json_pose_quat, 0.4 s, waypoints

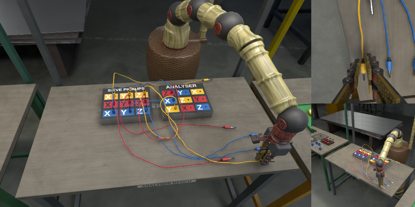R 836 240 43, 1 11 -99, -100 9 0, 13. Base. Camera 1162 -270 809, -66 10 -75, 11 99 3
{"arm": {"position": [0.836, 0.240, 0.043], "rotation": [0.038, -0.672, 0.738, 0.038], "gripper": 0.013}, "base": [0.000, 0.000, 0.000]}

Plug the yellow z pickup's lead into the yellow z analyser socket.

{"arm": {"position": [0.794, 0.157, 0.120], "rotation": [-0.121, -0.674, 0.720, -0.114], "gripper": 0.000}}
